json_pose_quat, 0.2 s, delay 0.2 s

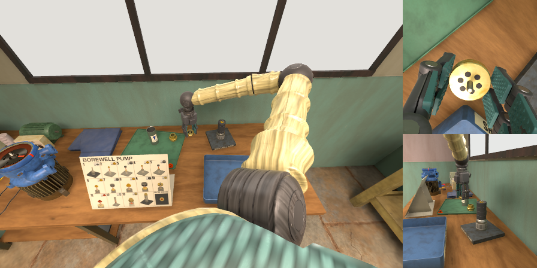R 557 -607 156, 0 1 -100, -46 -89 -1, 48. Base. Head -55 45. Camera 96 -72 848, 40 -57 -71, -82 -57 0
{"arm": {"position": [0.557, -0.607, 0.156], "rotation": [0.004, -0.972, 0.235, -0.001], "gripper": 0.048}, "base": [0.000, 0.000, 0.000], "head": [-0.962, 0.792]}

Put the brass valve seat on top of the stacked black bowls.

{"arm": {"position": [0.515, -0.663, 0.183], "rotation": [0.002, -0.963, 0.269, 0.003], "gripper": 0.044}, "head": [-0.961, 0.792]}
